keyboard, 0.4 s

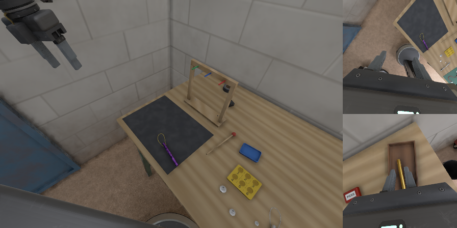R 977 543 -93, 53 81 25, 43 0 -90, 24. L -295 212 372, 13 99 5, 95 -11 -30, 72. Camera 597, 0 75 66, 100 0 0

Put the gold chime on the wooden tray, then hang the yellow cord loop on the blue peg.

R> a42 r65 s23 L> a8 f66 s16 i8 e10 l12 x32
